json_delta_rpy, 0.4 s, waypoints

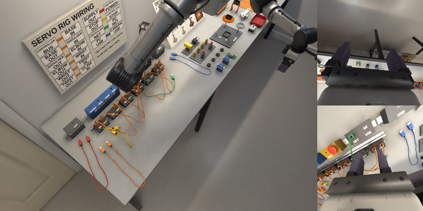R -210 -178 948, -16 17 -97, 31 94 12, 37. L 402 198 944, 0 0 -100, 0 -100 0, 94. Base. Camera 340 -798 1760, -32 40 -86, 79 62 0

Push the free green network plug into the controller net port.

{"right": {"position": {"x": 66.2, "y": 22.4, "z": -0.9}, "rotation": {"roll": 4.5, "pitch": 16.2, "yaw": -6.7}, "grip": 0.47}, "left": {"position": {"x": 0.5, "y": -0.1, "z": 0.0}}, "base": {"forward": 0.0, "left": -0.2, "turn_left": 0.0}}
